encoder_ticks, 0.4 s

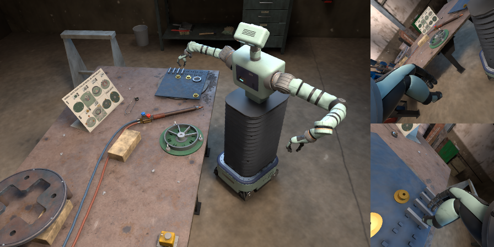R joints -37 39 67 84 85 -74 11, 60 -762 103, 1 1 -100, 63 -78 0, 20, tips 13 23 104, 18 55 105, 3 56 105. L joints -33 74 51 102 145 -99 -26, 298 518 243, 0 0 -100, -64 77 0, 19, tips 13 -24 104, 18 -56 106, 3 -55 105. Torso joints 229. Base. Camera 1301 1000 1361, -42 -61 -67, -79 62 -7
1631,2496,2807,3004,3011,1206,2168,20,13,23,104,18,55,105,3,56,105,1678,2893,2628,3209,3701,918,1751,19,13,-24,104,18,-56,106,3,-55,105,229,0,0,2048

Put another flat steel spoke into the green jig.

1671,2473,2791,2976,2965,1234,2126,20,13,23,104,18,55,105,3,56,105,1679,2893,2624,3208,3699,919,1750,19,13,-24,104,18,-56,106,4,-55,105,230,0,0,2048
